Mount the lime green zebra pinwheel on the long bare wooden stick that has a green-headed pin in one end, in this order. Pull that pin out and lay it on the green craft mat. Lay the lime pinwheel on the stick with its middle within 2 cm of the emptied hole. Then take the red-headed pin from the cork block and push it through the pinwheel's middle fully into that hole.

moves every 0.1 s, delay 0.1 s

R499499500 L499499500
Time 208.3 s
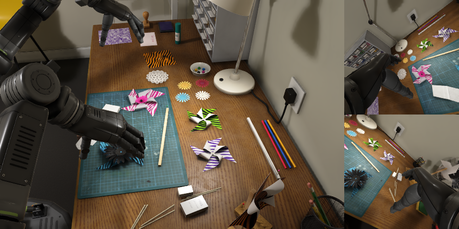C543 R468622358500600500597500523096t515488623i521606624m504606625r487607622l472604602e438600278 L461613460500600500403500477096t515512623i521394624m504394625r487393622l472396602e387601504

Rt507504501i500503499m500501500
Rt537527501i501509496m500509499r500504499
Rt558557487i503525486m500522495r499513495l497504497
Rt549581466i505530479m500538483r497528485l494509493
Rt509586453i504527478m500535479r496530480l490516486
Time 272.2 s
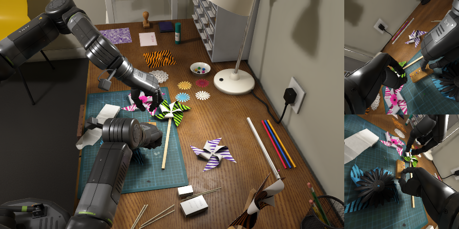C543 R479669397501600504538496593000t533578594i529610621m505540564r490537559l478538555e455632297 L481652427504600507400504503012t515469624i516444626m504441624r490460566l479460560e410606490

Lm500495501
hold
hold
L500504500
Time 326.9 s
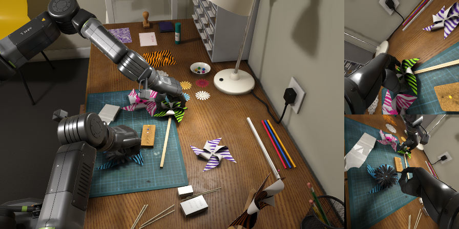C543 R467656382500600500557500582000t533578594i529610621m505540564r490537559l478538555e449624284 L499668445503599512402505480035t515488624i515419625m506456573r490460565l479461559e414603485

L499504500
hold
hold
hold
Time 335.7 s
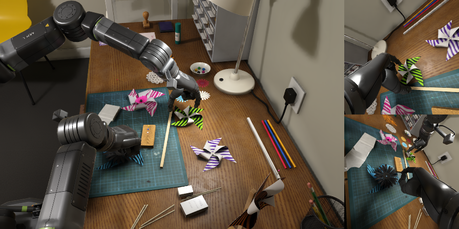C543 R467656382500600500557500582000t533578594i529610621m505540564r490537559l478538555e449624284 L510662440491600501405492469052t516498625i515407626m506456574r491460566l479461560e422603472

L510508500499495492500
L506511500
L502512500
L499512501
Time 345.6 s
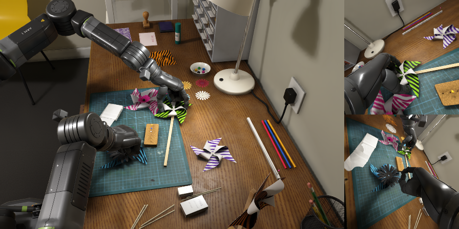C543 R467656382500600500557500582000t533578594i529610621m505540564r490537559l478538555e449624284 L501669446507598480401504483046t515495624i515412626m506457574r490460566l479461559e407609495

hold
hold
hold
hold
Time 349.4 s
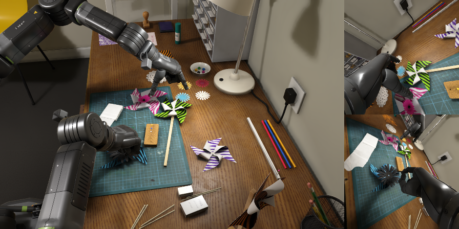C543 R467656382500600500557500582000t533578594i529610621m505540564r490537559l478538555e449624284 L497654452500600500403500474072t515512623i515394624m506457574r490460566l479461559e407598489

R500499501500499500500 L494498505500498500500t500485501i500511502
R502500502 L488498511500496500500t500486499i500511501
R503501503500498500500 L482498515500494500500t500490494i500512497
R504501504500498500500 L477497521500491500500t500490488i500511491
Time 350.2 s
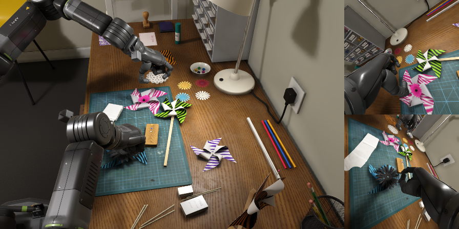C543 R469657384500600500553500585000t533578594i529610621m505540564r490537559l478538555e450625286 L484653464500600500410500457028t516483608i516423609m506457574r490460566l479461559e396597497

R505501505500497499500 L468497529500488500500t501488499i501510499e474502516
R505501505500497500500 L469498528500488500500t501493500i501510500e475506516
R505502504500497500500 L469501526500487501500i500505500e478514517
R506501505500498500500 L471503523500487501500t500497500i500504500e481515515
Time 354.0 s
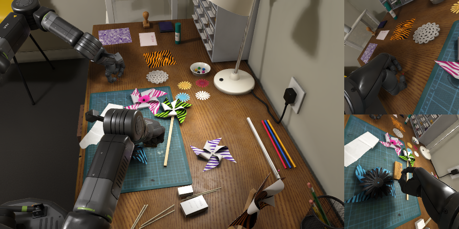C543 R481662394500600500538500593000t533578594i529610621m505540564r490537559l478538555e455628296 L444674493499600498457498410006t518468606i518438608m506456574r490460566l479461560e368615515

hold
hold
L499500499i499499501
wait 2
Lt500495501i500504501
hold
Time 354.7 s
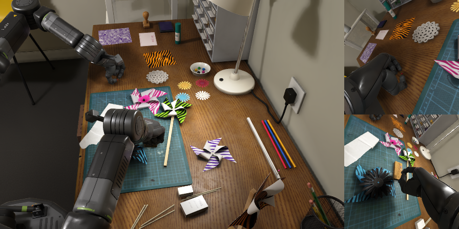C543 R481662394500600500538500593000t533578594i529610621m505540564r490537559l478538555e455628296 L445675493500600499457499410006t518468606i518438607m506456574r490460566l479461560e368614515

Lt500496500i501505500
Li501505500
Li501505500
Lt500499500i500504501
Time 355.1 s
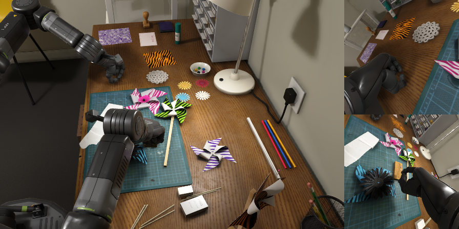C543 R481662394500600500538500593000t533578594i529610621m505540564r490537559l478538555e455628296 L445675493500600499457499410000t518463606i519443607m506456574r490460566l479461560e368614515

Lt500498500i500504500
Lt500497500
Lt500496500i500502500
Lt500499499r500500499
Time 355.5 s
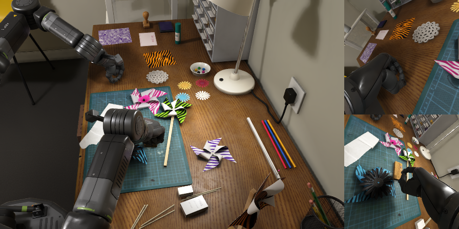C543 R481662394500600500538500593000t533578594i529610621m505540564r490537559l478538555e455628296 L445675493500600499457499410000t518462607i519447607m506457574r490460566l479461560e368614515

Lt501497497i501503498m500500497r500500497l500500497
hold
Li500504498m500500497r500500497l501500497
Lt500496499i500504499m500500497r500500497l501499498
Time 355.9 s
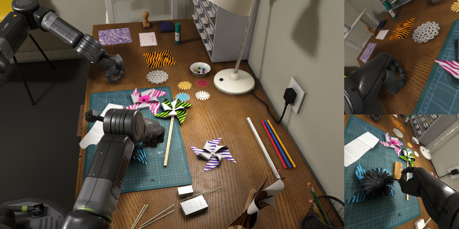C543 R481662394500600500538500593000t533578594i529610621m505540564r490537559l478538555e455628296 L445675493500600499457499410000t518462606i520448607m506456572r491460564l479461557e368614515

L499500499m500500497l501499498
Lm500500497r500500497l500500498
L499499499t500496498m500500497l500500498
L499496499
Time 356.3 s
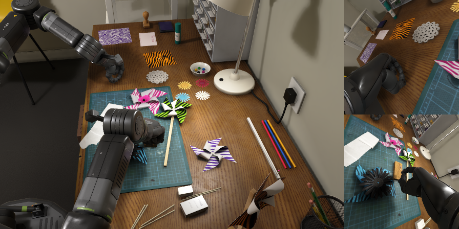C543 R481662394500600500538500593000t533578594i529610621m505540564r490537559l478538555e455628296 L445675493500600499457499410000t518462607i519448608m506456568r491460561l479460555e368614515

L499493499i501504498m500500497r499499498l500499498
L499490499
L499490499
L499490500m500499499r500498499
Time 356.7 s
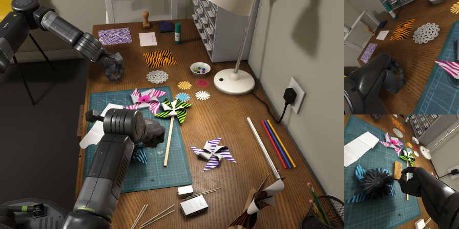C543 R481662394500600500538500593000t533578594i529610621m505540564r490537559l478538555e455628296 L445673493499600499457498410000t518461606i519448608m507456565r490459558l479459553e368614515

L500490500
L500490500
L499492499
hold
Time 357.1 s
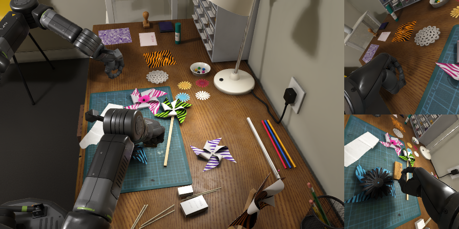C543 R481661394500600500538500593000t533578594i529610621m505540564r490537559l478538555e455628296 L445670494499600499457498410000t518461606i519448608m507455564r490458557l479459552e367613515

L499498499
hold
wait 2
R499499499501500501500 L501493497500501500500
R500500499 L502487493501503500500
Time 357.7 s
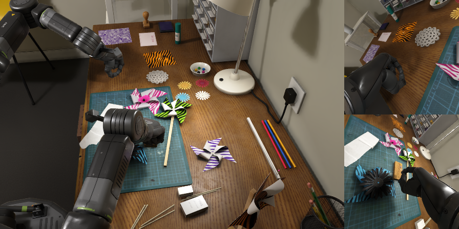C543 R481662394500600500538500593000t533578594i529610621m505540564r490537559l478538555e455628296 L445669493499600499457498410000t518461606i519448608m507455564r490458557l479459552e367613515

R500501499502500503500 L505476488501506499500
R500503499502501504500 L508469483501508499500
R500503499502501505500 L511471480502510500500e513482492
R500504498502501505500 L513479479503511502500
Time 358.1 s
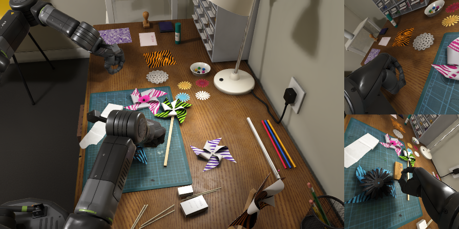C543 R481662394496600502538500593000t533578594i529610621m505540564r490537559l478538555e455629296 L447661490500600499451499413000t518461606i519448608m507455564r490458557l479459552e369610514

R499504498503501505500 L516487475505513504500
R500504498503501505500 L519492471506515505500
R500503499503501505500 L521494468507516505500
R500503499503501506500 L522495467507516506500
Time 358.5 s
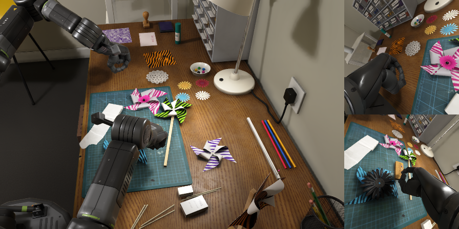C543 R480664394490599505539500592000t533578594i529610621m505540564r490537559l478538555e455632295 L453656481496600506437502422000t518461606i519448608m507455564r490458557l479459552e378603509

R499503499502502505500 L522495466507516506500e534483476
R499503499502502505500 L522495466507516506500
R499503499502501505500 L522495467507516505500
R500502499503501505500 L521496468506516505500
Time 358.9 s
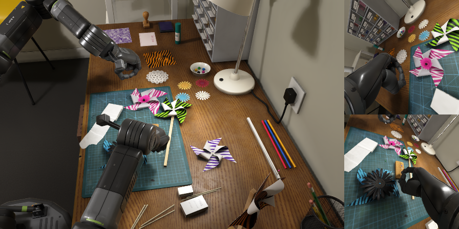C543 R480666394482598508541500591000t533578594i529610621m505540564r490537559l478538555e455633295 L462654469489598517421502439000t518461606i519448608m507455564r490458557l479459552e391597501

R500502499502501504500 L520498468507517505500
R499502499 L518499469507516504500
R498502499501500501500 L516502470509516503500e523493474
L514506472510515502500
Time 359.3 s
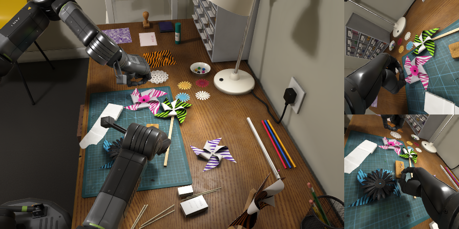C543 R480667393477597511542500591000t533578594i529610621m505540564r490537559l478538555e454635294 L471653457487595529409501458000t518461606i519448608m507455564r490458557l479459552e402595492

R499501499 L513508473510516502500t501497499i501504497
R499501500 L513509473510516502500
L513509474510516501500
R499501500 L512509474510515501500
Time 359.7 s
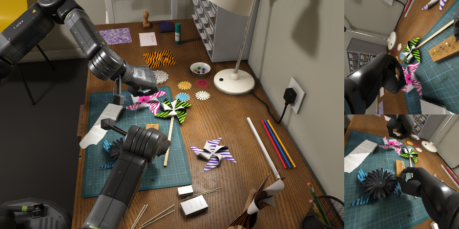C543 R480668393476597511542500591000t533578594i529610621m505540564r490537559l478538555e454636294 L477656446491590544402501478000t518461606i520448608m507455564r490458557l479459552e411593482

L510508477509515502500
R499501500 L507508481508513502500e512501481
R499500500 L505510487505509501500
R499501500 L503511491
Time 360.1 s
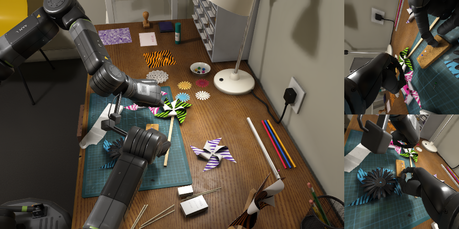C543 R480669393476597511542500591000t533578594i529610621m505540564r490537559l478538555e454636294 L482660438499583556400500498000t518461606i520448608m507455564r490458557l479459552e417594474

R499501500 L502513495
R499502500i500499501 L500513497
R498502500499500500500 L499512499
Ri500497501 L499510500
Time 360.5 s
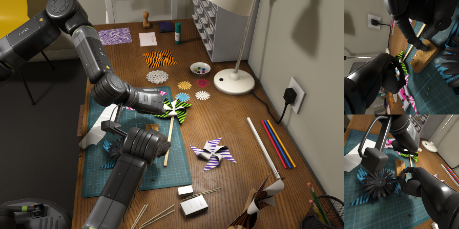C543 R480669393477597512542499591000t533578594i529612621m505540564r490537559l478538555e454637294 L484665435500582557400500501000t518461606i520448608m507455564r490458557l479459552e420596471

L499505500
hold
Ri499496502 L499499501
Ri498495502
hold
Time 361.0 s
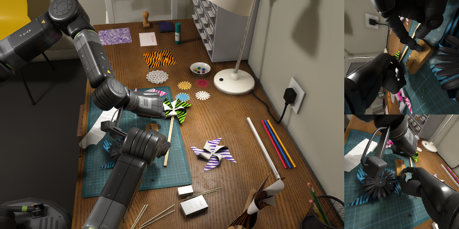C543 R480669393477597512542499591000t533578594i530612621m505540564r490537559l478538555e454637293 L484668435501582557400500501000t518461606i520448608m507455564r490458557l479459552e420598471

hold
Ri498494502 L499499500
hold
L499499501
R499502499i498494502
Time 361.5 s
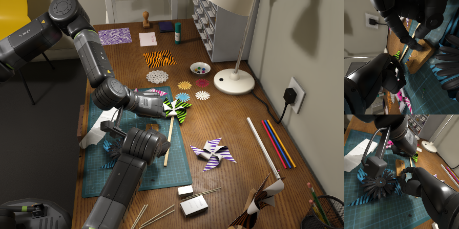C543 R480669393477597512542499591000t533578594i529610621m505540564r490537559l478538555e454637293 L483668435501582557400500501000t518461606i520448608m507455564r490458557l479459552e420598471

hold
hold
Ri498495503 L499499500
hold
hold
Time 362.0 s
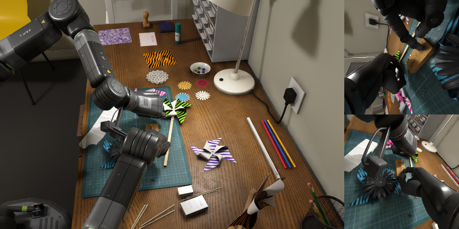C543 R480669393477597512542498591000t533578594i529610621m505540564r490537559l478538555e454637293 L483668435501582557400500501000t518461606i520448608m507455564r490458557l479459552e420598472

Ri498493502 L499500498
Ri498492502 L499500496
Ri498493502 L499499495496500500500
Ri498495501 L499498495492500500500
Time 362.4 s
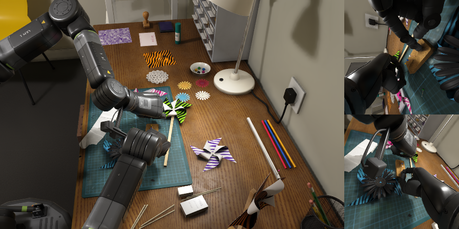C543 R480669393477597512542498591000t533578594i529609622m505540564r490537559l478538555e454637293 L483668434501582557400500501000t518461606i520448608m507455564r490458557l479459552e421598471

Ri498496501 L498497496489500500500
L498496496488500500500e494501512
L499496497488500500500
L500497497488500500500
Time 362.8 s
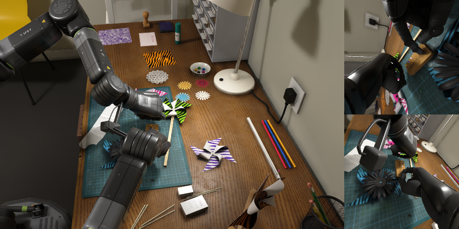C543 R480669393477597512542498591000t533578594i529609622m505540564r490537559l478538555e454637293 L483668432501589546400500501000t518461606i520448608m507455564r490458557l479459552e419599475

L499499498488500501500
Ri498496501 L499499499488500501500
L499498499487500500500
Ri498497501 L499498499488500500500
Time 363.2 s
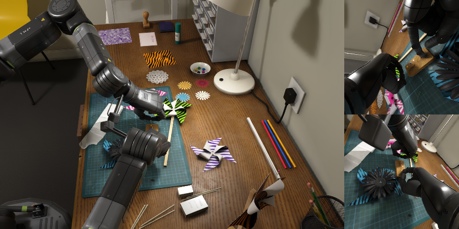C543 R480669393477597512542498591000t533578594i529609621m505540564r490537559l478538555e454637293 L483668431500595531400500501000t518461606i520448608m507455564r490458557l479459552e416601481

L499498498488500500500
L499499498489500501500
L499499499489500501500
L500499500490500500500
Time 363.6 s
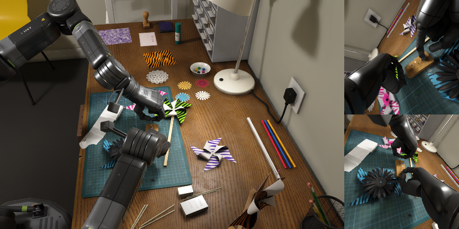C543 R480669393477597512542498591000t533578594i529610621m505540564r490537559l478538555e454637293 L483667429500599516400500501000t518461607i520448608m507455564r490458557l479459552e413605486

L500499500490500500500
L499499499491500500500
L499499500494500500500
Lt501498499
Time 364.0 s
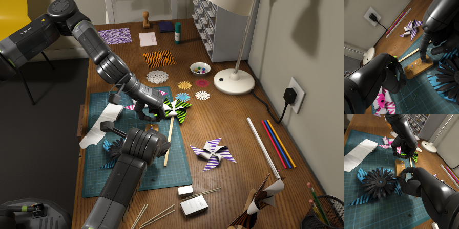C543 R480669393477597512542498591000t533578594i529610621m505540564r490537559l478538555e454637293 L483668428500600502400500501000t518461607i520448608m507455564r490458557l479459552e410608491

Lt500497498i500502499m500500501r500500501l500500501
Lm500500502
Lm500500501
Li500503499r500500499
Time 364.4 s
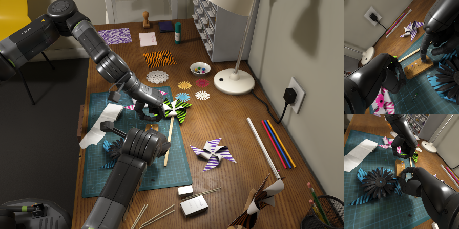C543 R480669393477597512542498591000t533578594i529610621m505540564r490537559l478538555e454637293 L483667429500600500400500501000t518461606i520449607m507455565r490458558l478459553e410608491

Ri498497502 Lt500497499l500500499
Lm500500499
hold
Ri498498501 Lt500498499i500502499m500500501r500500501l501500501
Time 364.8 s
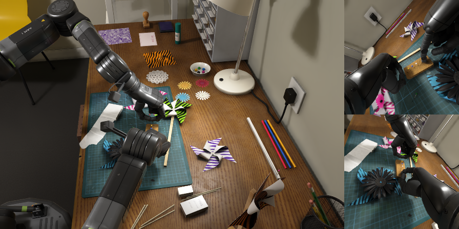C543 R480669393477597512542498591000t533578594i529609622m505540564r490537559l478538555e454637293 L483667429500600500400500501000t518461606i520450607m507455565r490458557l478459552e410608491

Ri498497501 Lm500501502r500500502
Li500501499m500501502r500501502l501500502
Lm500500502
Ll500501501
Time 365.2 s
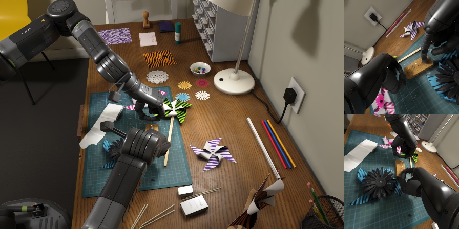C543 R480669393477597512542498591000t533578594i529609622m505540564r490537559l478538555e454637293 L483667429500600500400500501000t517461606i519449607m507456566r490458559l479459554e410608491

Ri498499500 Lm500500501r500500501
hold
hold
hold
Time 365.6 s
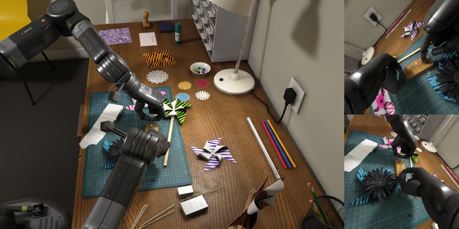C543 R480669393477597512542498591000t533578594i529610622m505540564r490537559l478538555e454637293 L483667429500600500400500501000t517461606i519449607m507456568r490459560l478460555e410608491

hold
hold
hold
hold
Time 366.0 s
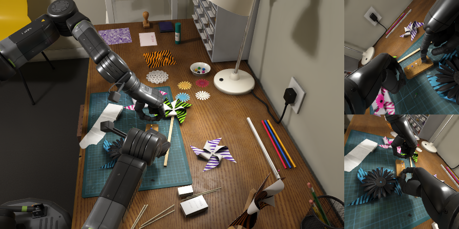C543 R480669393477597512542498591000t533578594i529610621m505540564r490537559l478538555e454637293 L483667429500600500400500501000t517461606i519449607m507456568r490459560l479460555e410608491

hold
hold
hold
hold
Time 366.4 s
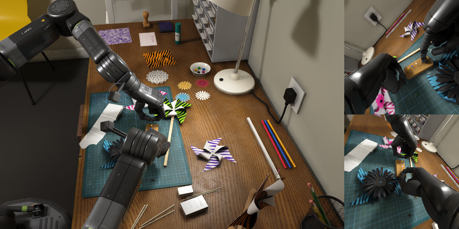C543 R480669393477597512542498591000t533578594i529610621m505540564r490537559l478538555e454637293 L483667429500600500400500501000t517461606i519449607m507456568r490459560l479460555e410608491

hold
hold
hold
Ri498498500
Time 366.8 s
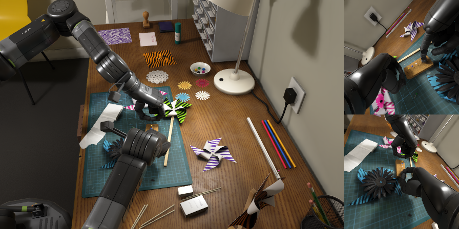C543 R480669393477597512542498591000t533578594i529610621m505540564r490537559l478538555e454637293 L483667429500600500400500501000t517461606i519449607m507456568r490459560l479460555e410608491

L499498500500501500500
L499492502500504500500e497495501
Ri498497501 L498486505500508500500
Ri498498501 L498482508500511500500
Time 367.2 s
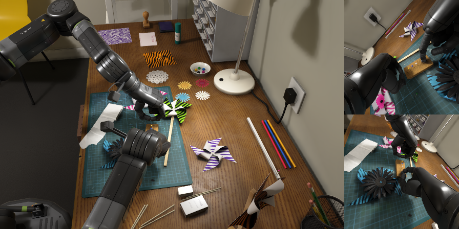C543 R480669393477597512542498591000t533578594i529610621m505540564r490537559l478538555e454637293 L483667429500600500400500503000t517461606i519449607m507456568r490459560l479460555e409608492

L497484509500514500500
L498489507500517500500
Ri498496502 L498495505500519500500
L498499504500520500500t500499499
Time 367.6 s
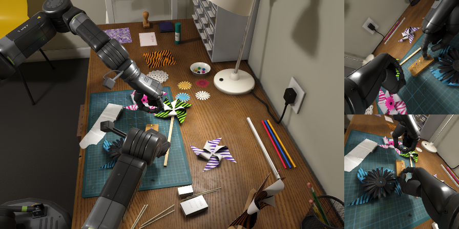C543 R480669393477597512542499591000t533578594i529610621m505540564r490537559l478538555e454637293 L482661432500600501402500522000t517461606i519449607m507456568r490459560l479460555e405607496

Ri498497502 L498499504500520500500
L497500503500520500500
L498499504499520500500e498508504
L497500504500520500500
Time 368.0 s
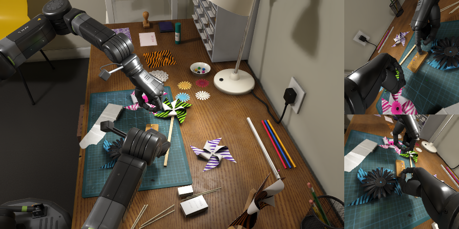C543 R480669393477597512542498591000t533578594i528610622m505540564r490537559l478538555e454637293 L482661433500600501412500547000t517461606i519449607m507456568r490459560l479460555e403611498

Ri499499500 L498499504500520500500t500498499
L497500503500520500500
L497500504500520500500
Ri499498501 L497500504500520500500
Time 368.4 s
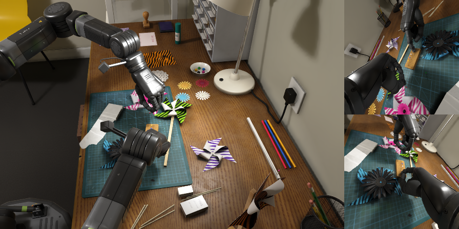C543 R480669393477597512542498591000t533578594i529610621m505540564r490537559l478538555e454637293 L481661435500600500428500569000t517461606i519449607m507456568r490459560l479460555e403615500

L498500504500520500500
L498500503500520500500
L497500503500520500500
L497499503500520500500e509505493
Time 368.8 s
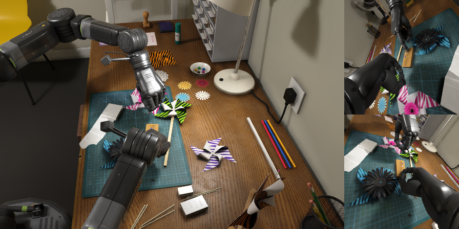C543 R480669393477597512542498591000t533578594i529610622m505540564r490537559l478538555e454637293 L480661436500600500449500586000t517461606i519449607m507456568r490459560l479460555e405620499

Ri498498500 L498500504500519500500
L498501504500518500500
L498505503500517500500
Ri498497501 L498510502501515500500
